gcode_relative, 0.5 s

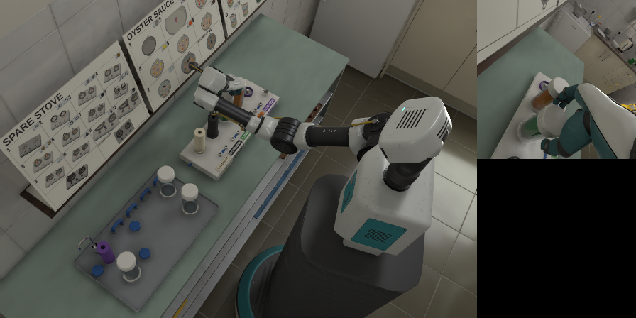R 523 -424 193, 0 0 -100, -38 -92 0, 64, tips 15 7 125, 24 87 126, 7 87 126, -10 41 60, -22 40 54. Base. Camera 280 588 1485, 8 -51 -86, -96 -28 8

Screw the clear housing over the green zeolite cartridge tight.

G91 G1 X-0.4 Y-0.4 Z-0.2 A0.2 B0.1 C41.2 S63.7
M100 (index) 0.0 -1.5 0.0
M100 (ring) 0.2 -1.5 3.7
M100 (little) 1.0 -0.2 3.6
